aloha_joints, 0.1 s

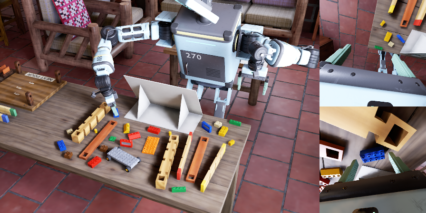R joints 112 64 -118 89 105 -66 -108, 450 -411 38, -15 18 -97, -79 -61 1, 82. L joints 125 71 -81 123 105 -105 54, 380 337 313, 0 0 -100, 0 -100 0, 110. Torso joints 442. Base. Camera 1855 519 1244, -74 -34 -58, -40 92 -2
[2.185, 1.246, -1.411, 2.143, 1.839, -1.836, 0.940, 1.00, 1.962, 1.112, -2.057, 1.559, 1.829, -1.158, -1.886, 0.75, 0.442, 0.000, 0.000, 0.000]

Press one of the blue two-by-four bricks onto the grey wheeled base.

[2.186, 1.246, -1.411, 2.143, 1.839, -1.836, 0.940, 1.00, 1.930, 1.100, -2.054, 1.539, 1.825, -1.131, -1.896, 0.75, 0.442, 0.000, 0.000, 0.000]
